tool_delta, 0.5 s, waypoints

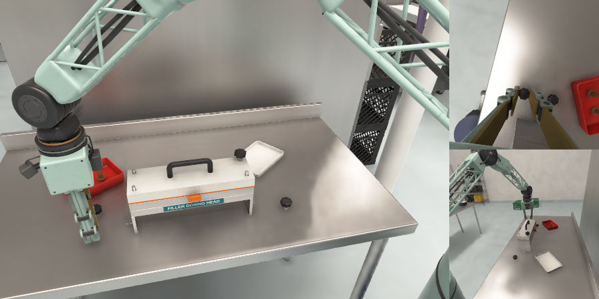R -312 607 544, 0 100 0, -36 0 93, 30. Base. Camera 1505, 1 57 82, 100 -1 0

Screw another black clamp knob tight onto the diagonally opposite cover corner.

R470501408500500431471 B500500500
